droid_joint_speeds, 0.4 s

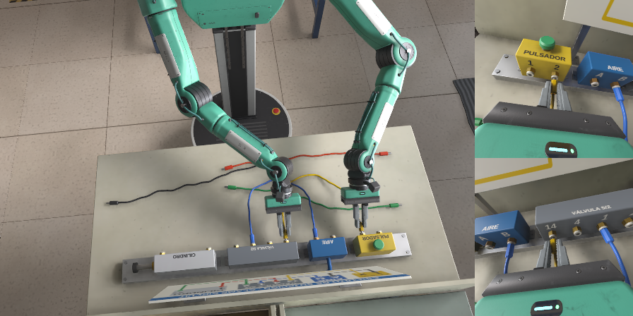R joints 43 -11 -53 50 -20 -52 -116, 783 104 66, 82 1 -57, 1 -100 0, 12. L joints 44 44 -63 77 12 -33 -119, 776 351 67, 82 0 -57, 0 -100 1, 12. Torso joints 822. Base. Camera 1094 -21 1326, -42 -1 -91, 8 100 -4

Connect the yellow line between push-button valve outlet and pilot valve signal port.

[0.11, -0.08, 0.01, -0.31, -0.04, 0.19, 0.10, 1.00, 0.08, -0.10, -0.04, -0.22, 0.04, 0.11, -0.06, 1.00, 0.000, -0.001, 0.000, 0.001]
